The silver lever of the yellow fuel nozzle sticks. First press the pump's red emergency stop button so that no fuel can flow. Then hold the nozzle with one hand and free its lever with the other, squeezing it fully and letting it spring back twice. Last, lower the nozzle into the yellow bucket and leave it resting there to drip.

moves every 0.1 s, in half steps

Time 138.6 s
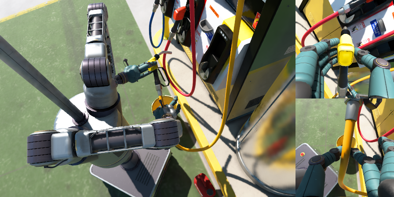C561 R470856423482569570595495529000t500486731i537624732m500507734r463624732e483694316 L455811490576531557554420472048t500541731i537471734m500465734r463470735e389698511

R503556481e498562495 L496546513e498556499
R503548481e500554491 L496536513e498546499
R503546479e500552491 L495534511e500542500
R503546481e500552491 L495536511e500544500
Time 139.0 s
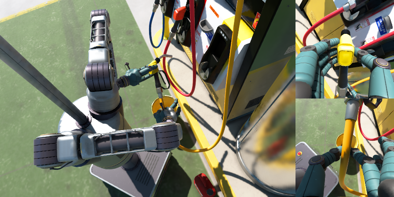C561 R470868423482569570595495529000t500485732i537624732m500507734r463624732e483705316 L455824490576531557553420472048t500541731i537471734m500465734r463470735e389709511

R503546481e499552493 L496536512e500546500
R502546483e501550494 L496536513e500544500
R502546483e501552494 L495536511e500544500
R502548483e501552494 L495536511e498546499
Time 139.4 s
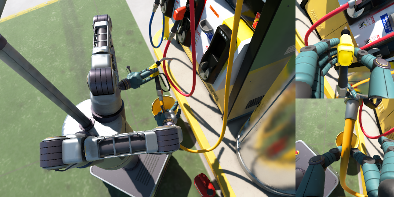C561 R470878423482569570595495529000t500485732i537624732m500507734r463624732e483715316 L455834490576531557553420472048t500541731i537471734m500465734r463470735e389719511

R502548483e499552493 L497536510e498546499
R502548483e501552494 L497538510e500546500
R502546483e501552494 L496538509e500546500
R499546484e501552494 L496538509e500546500
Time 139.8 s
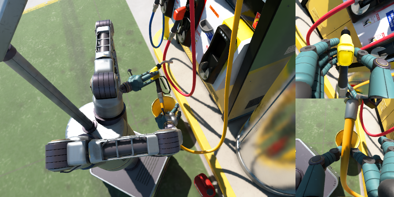C561 R470887423482569570596495529000t500485732i537624732m500507734r463624732e483726316 L455843490576530557553420472048t500541731i537471734m500465734r463470735e389730511

R499546484e501552494 L496536509e500544500
R501546485e501552494 L497536510e500544500
R501546485e501550494 L497534510e500542500
R501548485e500552496 L497538510e500544500
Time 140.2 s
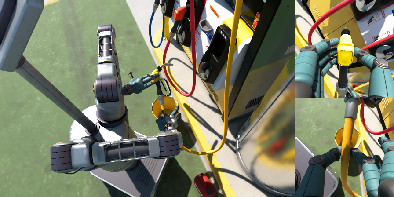C561 R470897423482569570596495529000t500486732i537624732m500507734r463624732e483735316 L455852490576530557553420472048t500541731i537471734m500464735r463470735e389739511

R500546487e500550496 L496536507e500544500
R500544487e501550494 L496536507e502544501
R499546488e501552494 L496538507e502546501
R499548488e500554496 L496540507e502546501
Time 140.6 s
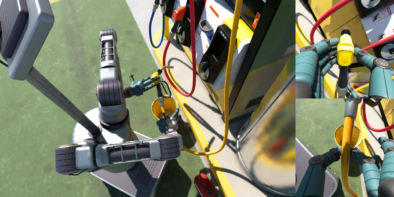C561 R470908422482569570596495529000t500486732i537624732m500507734r463624732e483745316 L455864491576530557552420472048t500541731i537471734m500464735r463469735e389749511

R499546488e500552496 L497538505e500546500
R499544488e500550496 L499536506e500544500
R499542488t500523489e500550496 L500536504e502542501
R498538490e500546496 L498532504e502538501
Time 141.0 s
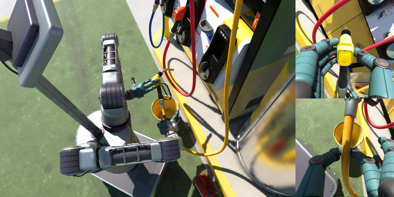C561 R470918422482569570596495529000t500486732i537624732m500507734r463624732e483755316 L455873491576529557552420472048t500540731i537470734m500464735r463469735e389759511

R497530492e500538496 L498524504e502532501
R497522492e501530494 L498514504
R499514493e500520496 L498506504
Re499508502 L498500504
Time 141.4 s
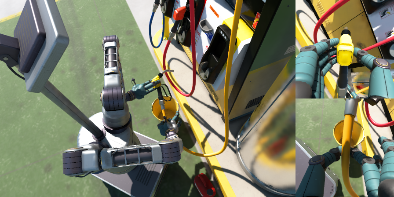C561 R470922422482569570596495529000t500486731i537624732m500507734r463624732e484761315 L455877491577529557552419472048t500540731i537470734m500464735r463469735e389764511

Rm500467481
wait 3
R496500494
hold
R496498494
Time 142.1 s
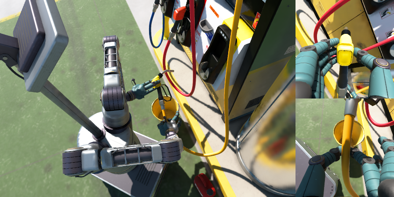C561 R470923422482569570596495529000t500486731i537624732m500507734r463624732e484761315 L454877491577529557552419472048t500540731i537470734m500464735r463469735e389764511

R488486488499502502500e497504496 L492492503496500503500e514490503
R477470480496502504500e503470490 L483492507489500504500
R465450472490502506500e504442493 L472494511479500505500e541442507
R459434466486502506500e500416500 L463498515474500507500e564434511
